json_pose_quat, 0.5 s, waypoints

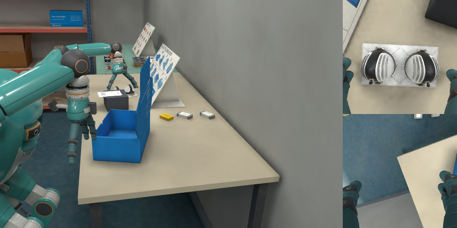R 460 -340 169, 0 -2 -100, 3 100 -2, 126, tips 0 -75 145, 12 74 147, -12 74 147. L 401 594 39, 19 -25 -95, -80 -60 0, 126, tips 0 86 139, 12 -85 140, -12 -85 140. Base. Camera 725 -1102 591, -2 93 -38, 100 4 3
{"right": {"position": [0.460, -0.340, 0.169], "rotation": [0.001, -0.017, -1.000, 0.008], "gripper": 0.126, "thumb": [0.000, -0.075, 0.145], "index": [0.012, 0.074, 0.147], "middle": [-0.012, 0.074, 0.147]}, "left": {"position": [0.401, 0.594, 0.039], "rotation": [0.069, 0.884, -0.441, 0.141], "gripper": 0.126, "thumb": [0.000, 0.086, 0.139], "index": [0.012, -0.085, 0.140], "middle": [-0.012, -0.085, 0.140]}, "base": [0.000, 0.000, 0.000]}

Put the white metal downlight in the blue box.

{"right": {"index": [0.012, 0.074, 0.146], "middle": [-0.012, 0.074, 0.146]}, "left": {"position": [0.402, 0.593, 0.026], "rotation": [0.069, 0.884, -0.440, 0.142], "thumb": [0.000, 0.082, 0.141], "index": [0.012, -0.079, 0.144], "middle": [-0.012, -0.079, 0.144]}}
